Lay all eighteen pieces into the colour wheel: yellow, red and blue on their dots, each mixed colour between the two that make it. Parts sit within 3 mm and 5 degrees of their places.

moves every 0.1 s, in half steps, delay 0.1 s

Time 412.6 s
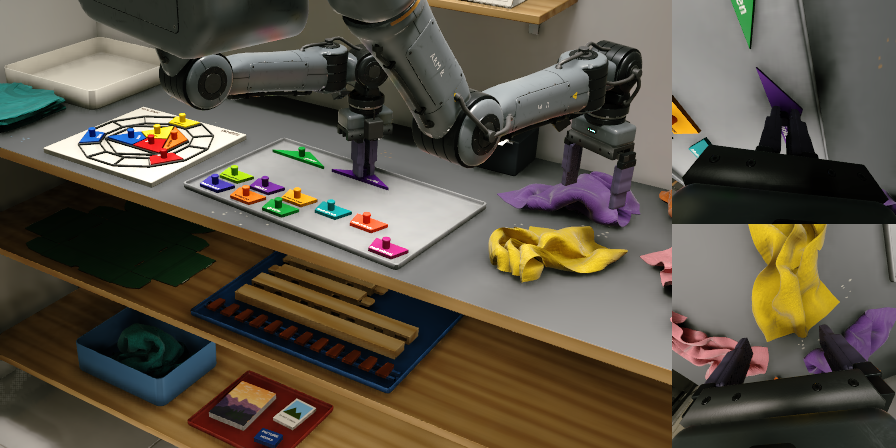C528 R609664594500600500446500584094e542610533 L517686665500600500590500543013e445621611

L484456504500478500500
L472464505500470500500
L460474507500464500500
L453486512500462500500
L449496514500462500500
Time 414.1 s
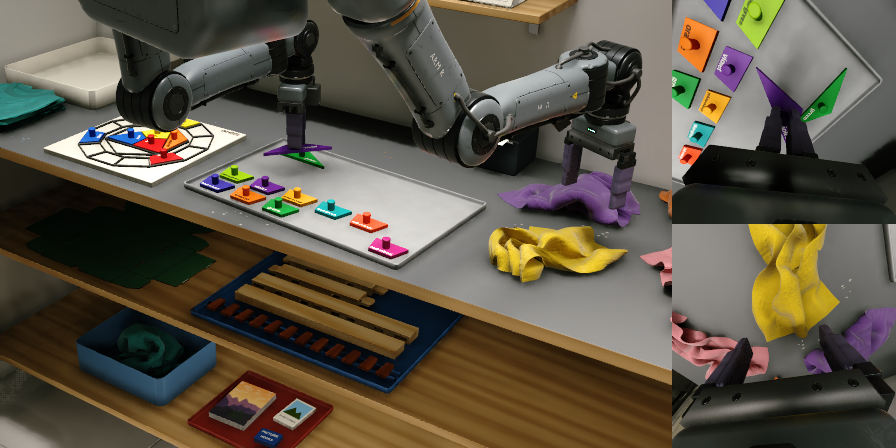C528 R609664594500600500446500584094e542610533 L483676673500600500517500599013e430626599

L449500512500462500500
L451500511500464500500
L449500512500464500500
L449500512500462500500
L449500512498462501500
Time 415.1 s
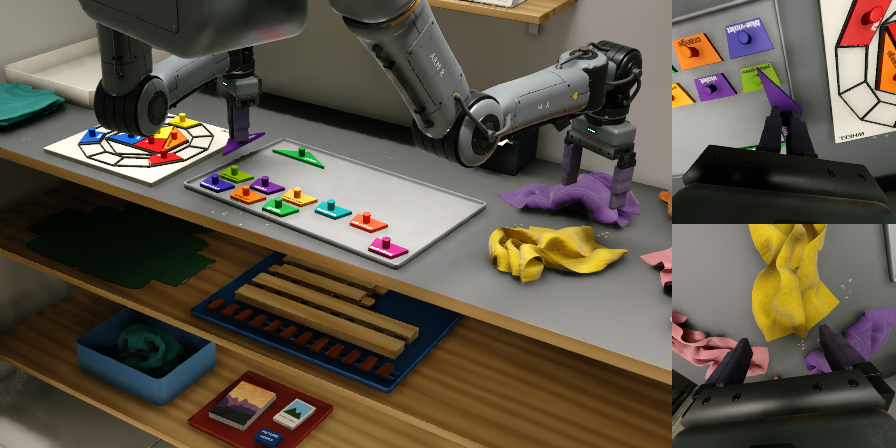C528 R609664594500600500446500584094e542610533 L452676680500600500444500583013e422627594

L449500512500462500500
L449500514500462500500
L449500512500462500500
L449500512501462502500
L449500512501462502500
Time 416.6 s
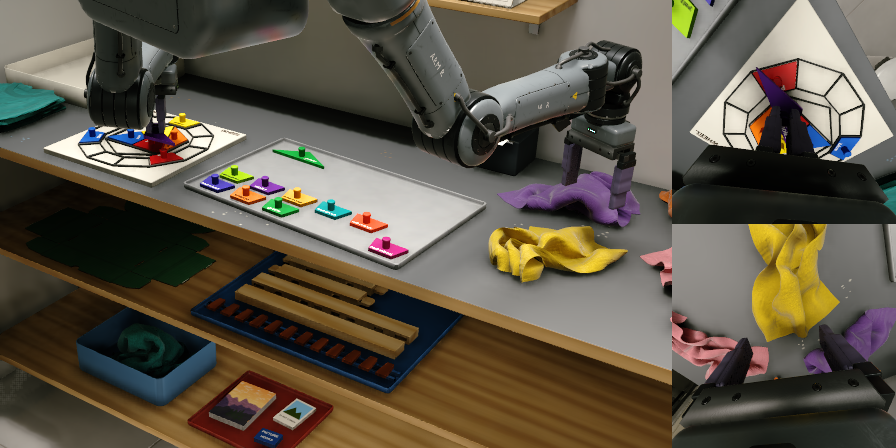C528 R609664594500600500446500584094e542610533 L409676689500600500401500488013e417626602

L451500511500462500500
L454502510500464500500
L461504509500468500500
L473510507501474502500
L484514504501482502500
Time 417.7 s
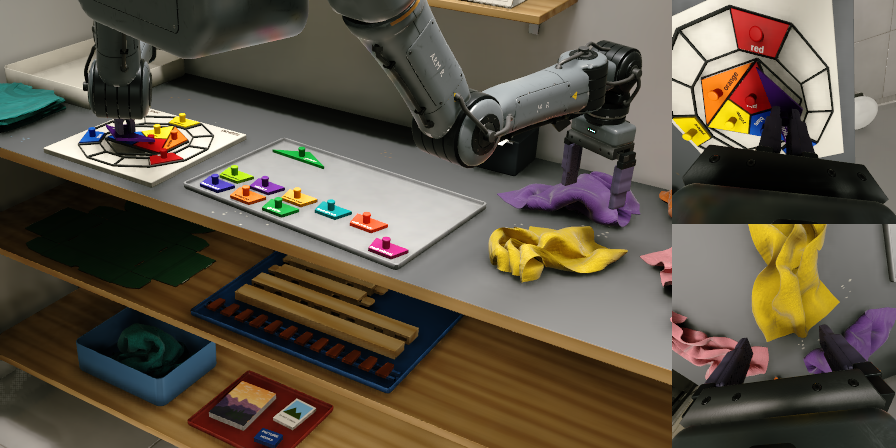C528 R609664594500600500446500584094e542610533 L396678693500600500413500451013e416625607

L499530498500498500500
L502530499
L502522499
L500516500
L500512500
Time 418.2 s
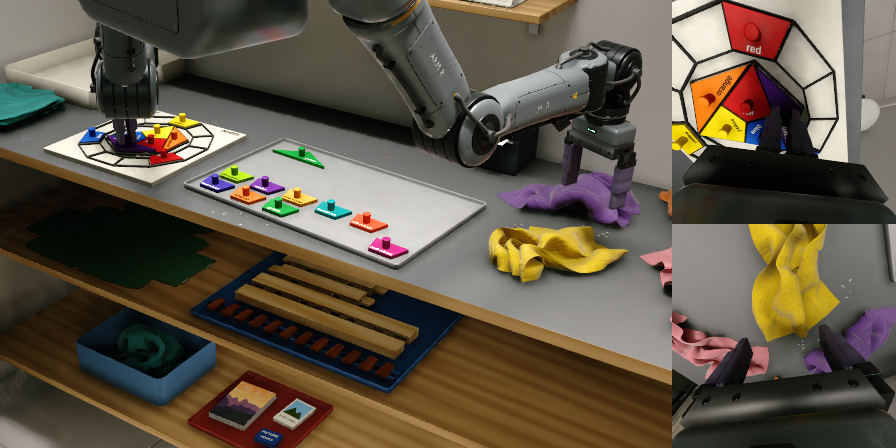C528 R609664594500600500446500584094e542610533 L396684692500600500413500450013e419625607

hold
hold
L500502500500500500534
hold
hold
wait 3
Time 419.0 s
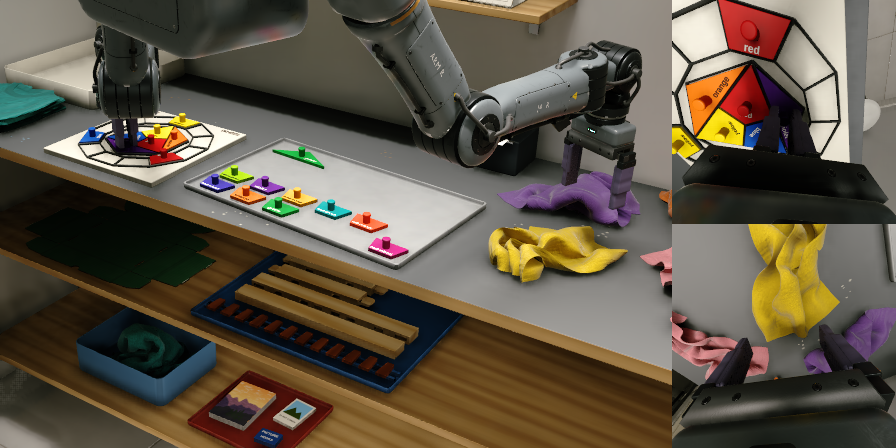C528 R609664594500600500446500584094e542610533 L396686692500600500413500450031e419625608

hold
hold
L500496500
L500484500500502500500
L504470500500504500500
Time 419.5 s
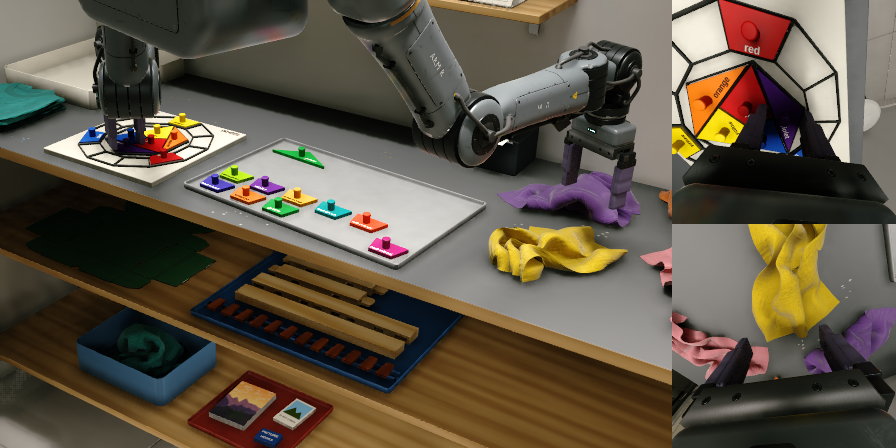C528 R609664594500600500446500584094e542610533 L396684692500600500413500450047e419625607

L515464500500510500500
L532464500500518500500
L557478497500526500500
L576494496499530498500
L591502496499530498500
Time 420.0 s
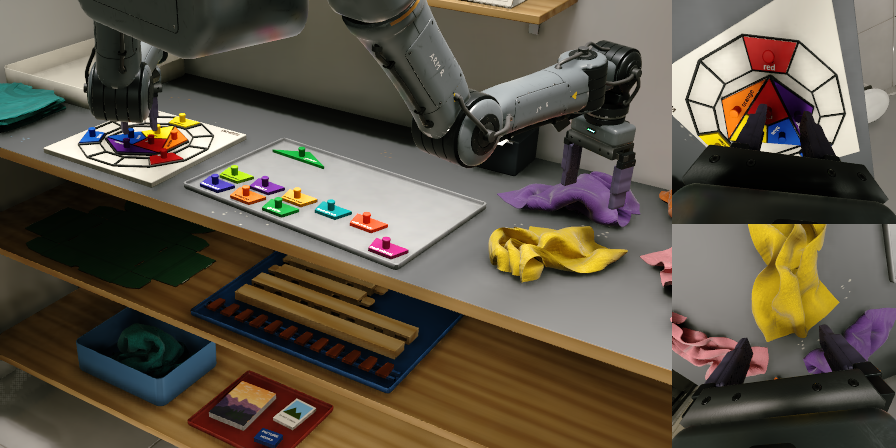C528 R609664594500600500446500584094e542610533 L405677692500600500406500465047e416625605

L598500498500532500500
L600500497500532500500
L597500496500530500500
L598500498500532500500
L598500498499532498500
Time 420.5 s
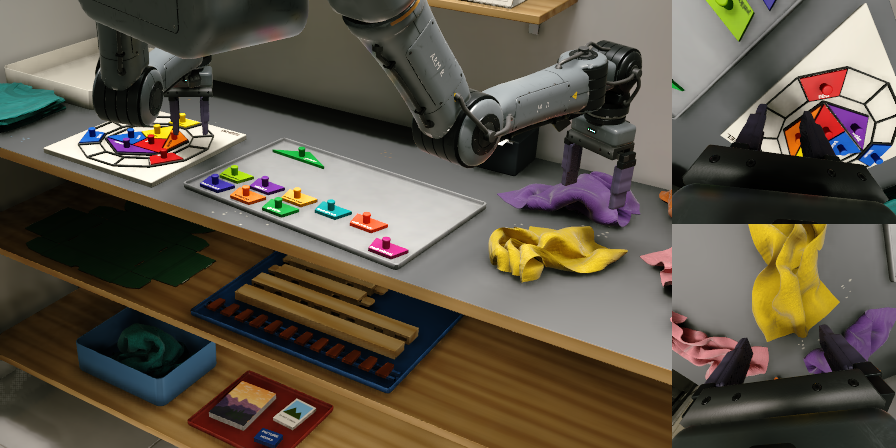C528 R609664594500600500446500584094e542610533 L432678691499600500400499494047e419626603

L600500497499530498500
L599500495500530500500
L598500498500532500500
L598498498501532497500
L598498498501532497500
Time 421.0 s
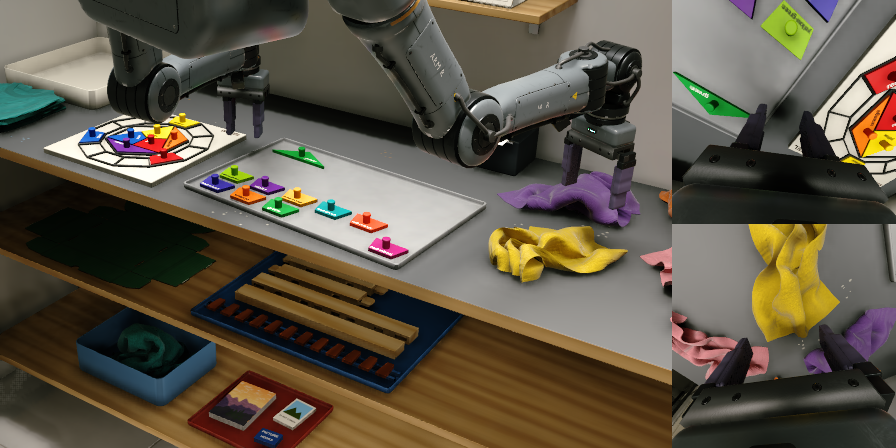C528 R609664594500600500446500584094e542610533 L462678690500600500404500527047e427625608

L597502496499530498500
L587510496500530500500
L574516496500528500500
L552520496500522500500
L532518498499514498500
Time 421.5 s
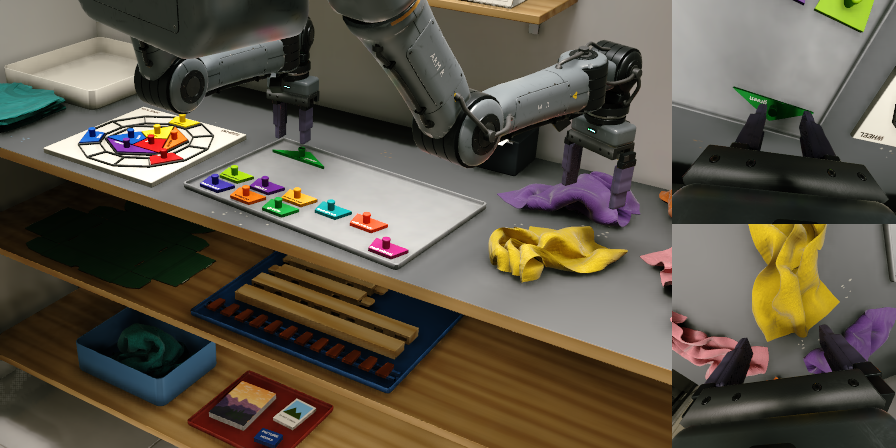C528 R609664594500600500446500584094e542610533 L484681689499600500414500552047e437623613

L515512500
L504502500500502500500
L500500500
hold
hold
hold
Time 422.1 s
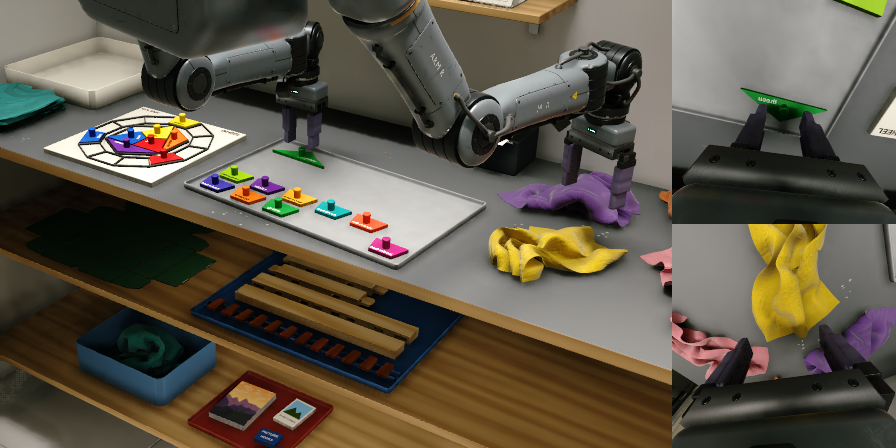C528 R609664594500600500446500584094e542610533 L486682689500600500416500555047e438622613

L499520498500500500460
L497536499500500500460
L499528498500500500460
L500512500
hold
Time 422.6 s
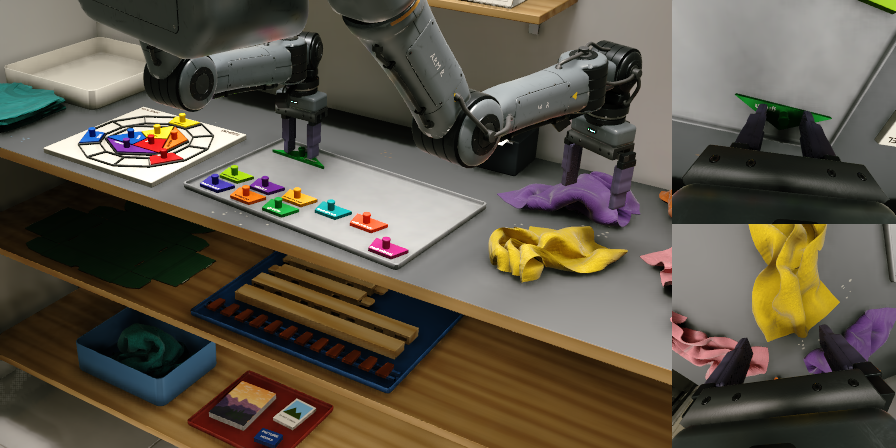C528 R609664594500600500446500584094e542610533 L486688689500600500416500555044e439622613

L498502501500500500464
hold
L500500500
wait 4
L498484501500498500500
L494468502500496500500
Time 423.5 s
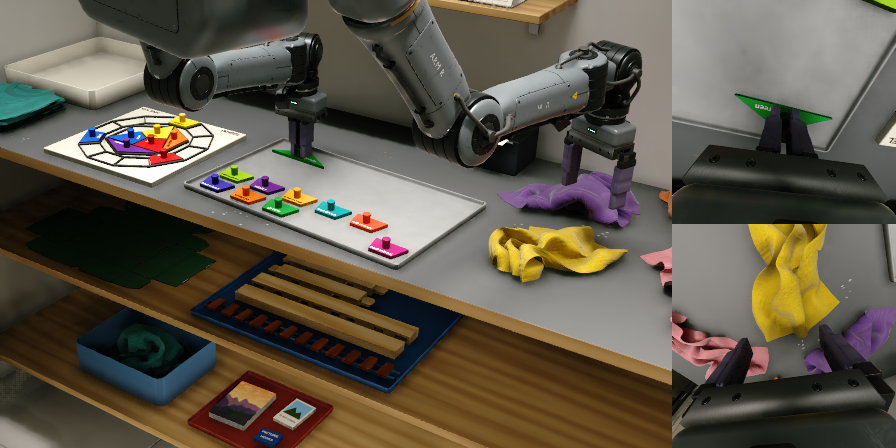C528 R609664594500600500446500584094e542610533 L486688689500600500416500555013e439622613

L483458505500488500500
L468456511500482500500
L445462520500474500500
L424474526500470500500
L410486529500468500500
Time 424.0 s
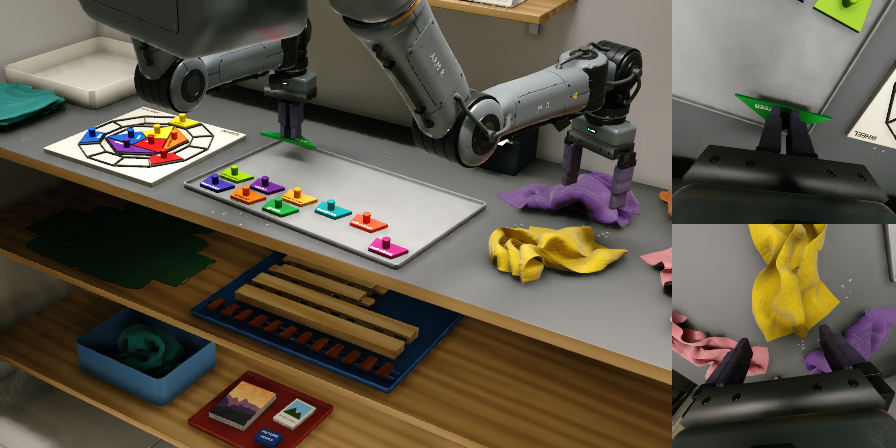C528 R609664594500600500446500584094e542610533 L479678691500600500409500542013e434623613

L405496531500468500500
L403500532500468500500
L403500532500468500500
L403500532501466502500
L403500532501466502500
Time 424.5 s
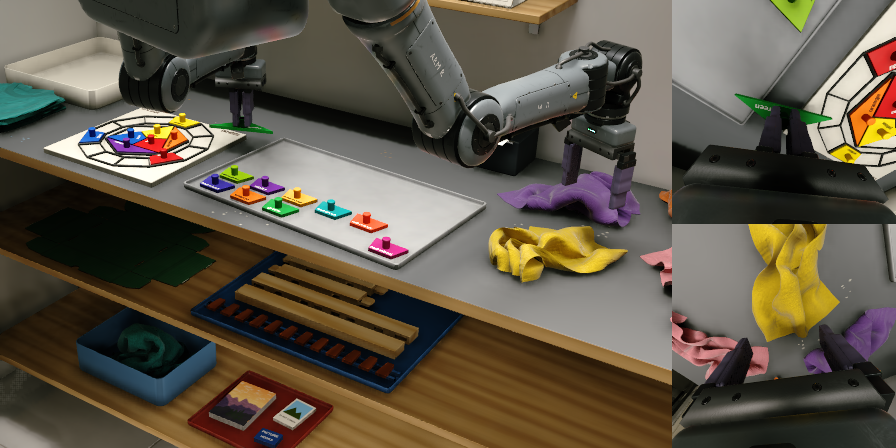C528 R609664594500600500446500584094e542610533 L450676701501600500400501509013e427623615

L403500532500468500500
L403500532500468500500
L403500532501468502500
L403500532501468502500e481486540
L403500532500468500500e483482543
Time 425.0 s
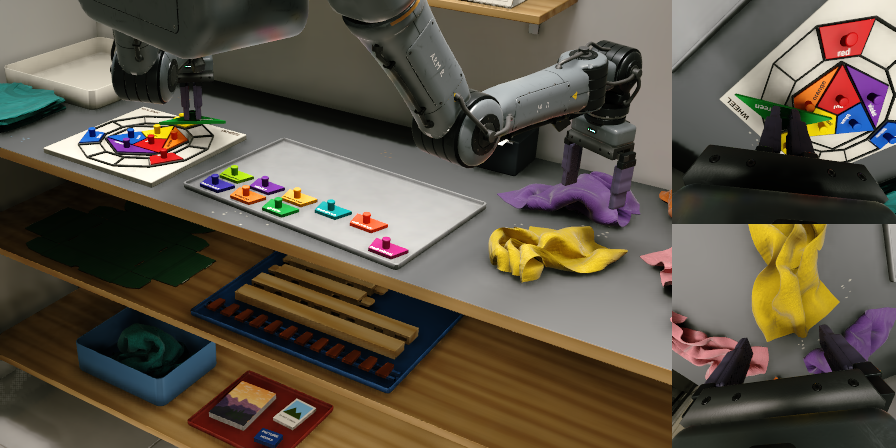C528 R609664594500600500446500584094e542610533 L423676709500600500402500478013e422621622

L406500533500468500500
L414500528499470503500
L427504523501472502500
L449510518500478500500
L470516510500484500500
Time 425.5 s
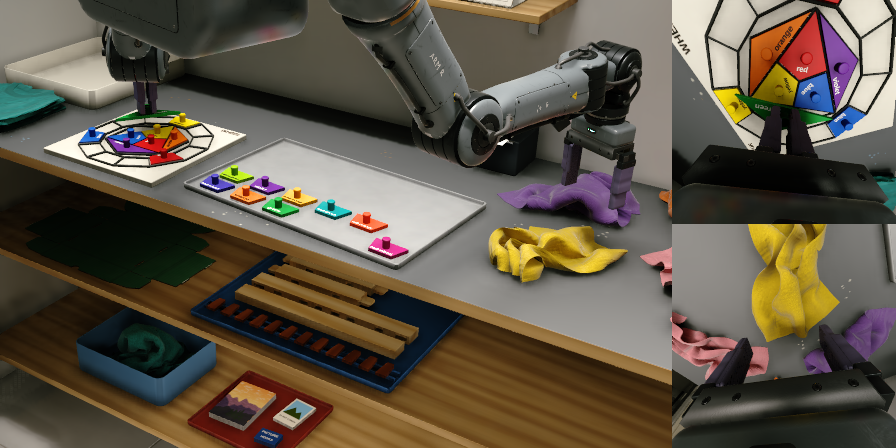C528 R609664594500600500446500584094e542610533 L400677717500600500413500451013e418616632

L485510506
hold
hold
hold
hold
L501516497
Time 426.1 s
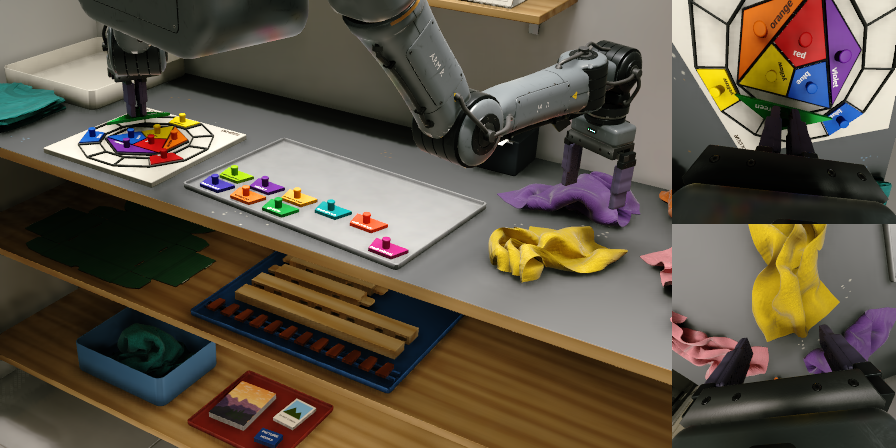C528 R609664594500600500446500584094e542610533 L397678718500600500415500447013e418615633

L501530497
L503530497
L502522499
L501516502
L499510503
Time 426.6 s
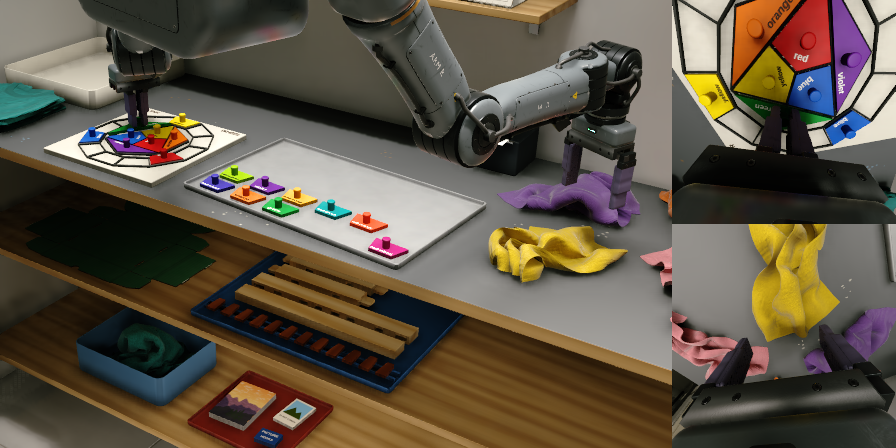C528 R609664594500600500446500584094e542610533 L397685718500600500415500447013e420615634

hold
hold
L500500500
hold
L500500500500500500534
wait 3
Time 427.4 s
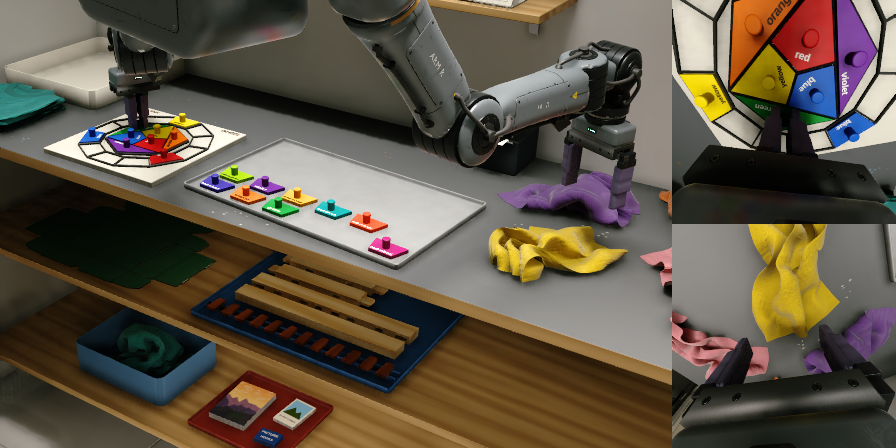C528 R609664594500600500446500584094e542610533 L397686718500600500415500447013e420615634

hold
hold
hold
hold
L500498500
L501484497500502500500
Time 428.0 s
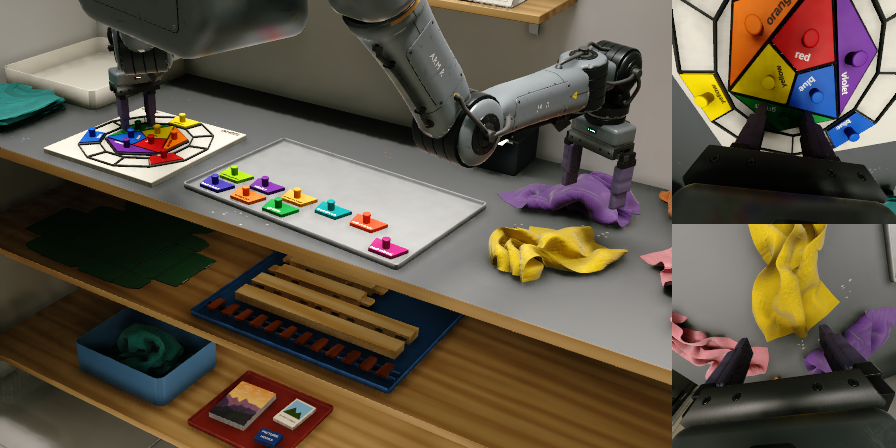C528 R609664594500600500446500584094e542610533 L397686718500600500415500447047e420615634

L502470495500504500500
L511466485500510500500
L524466473500516500500
L541480451498522501500
L556496435498528501500
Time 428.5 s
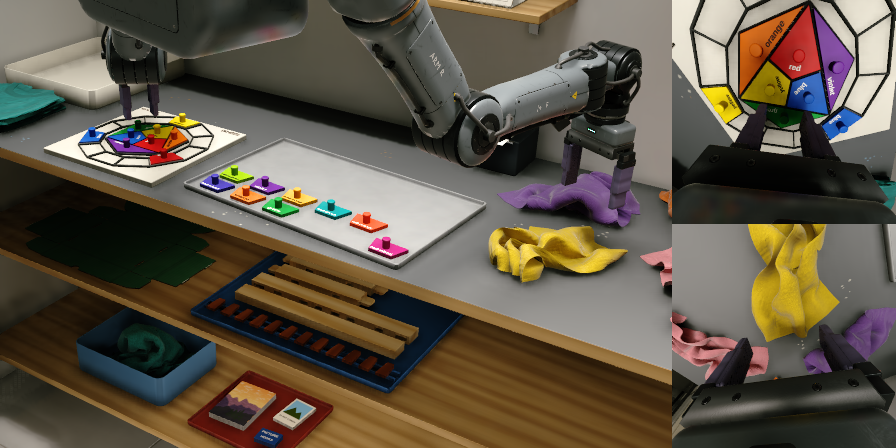C528 R609664594500600500446500584094e542610533 L401678713500600500410500455047e419618629

L566502422499530498500
L568502417499528498500
L568502417500528500500
L570500416500530500500
L570500416500530500500
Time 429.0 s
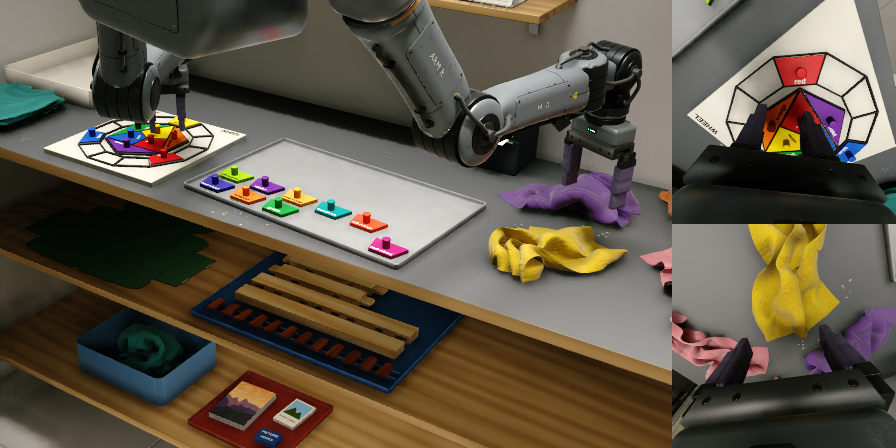C528 R609664594500600500446500584094e542609533 L421677689500600501401500485047e418626601

L570502416497528499500
L571502418497528499500
L571500418500528500500
L570500416500528500500
L568500417499528498500
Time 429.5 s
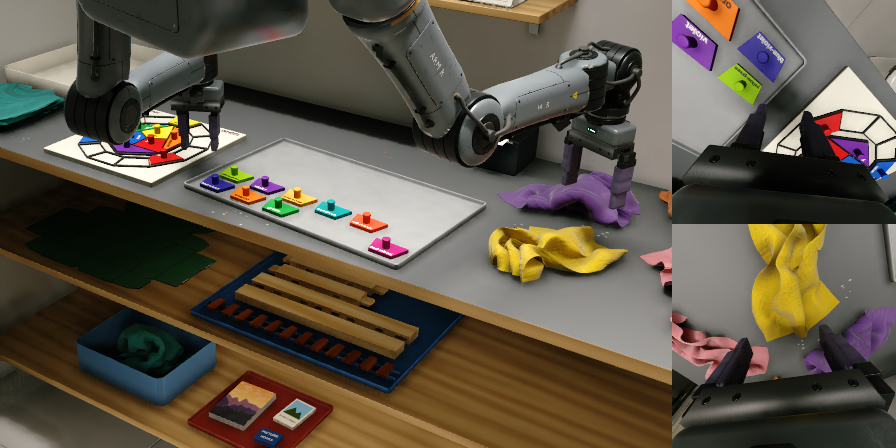C528 R609664594500600500446500584094e542609533 L439678668499600500400499509047e413626585

L571500418499530498500
L570502421500530500500
L562510428500528500500
L551518439499524498500
L539520457499518498500
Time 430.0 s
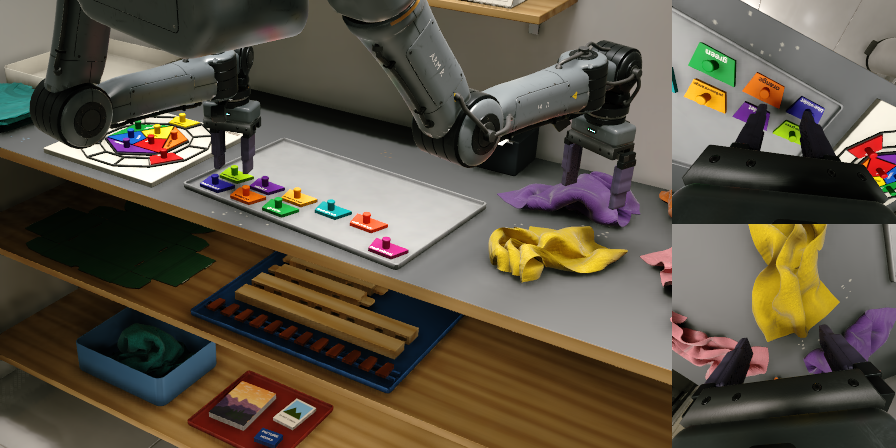C528 R609664594500600500446500584094e542609533 L457679647500600501407499536047e404623576

L526518473498514501500
L510512487
L501504497499502498500
hold
L500500500500500500500
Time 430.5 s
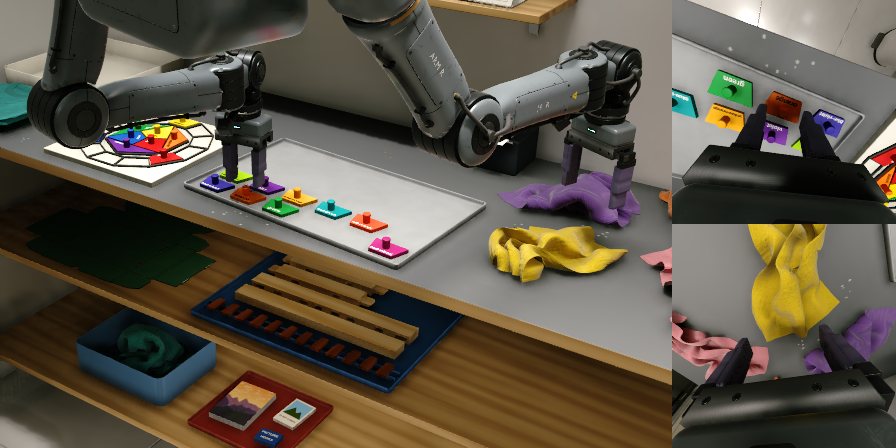C528 R609664594500600500446500584094e542610533 L461682641500600500410500544047e403623574

hold
hold
hold
hold
L500520500500500500460
L501536502500500500460
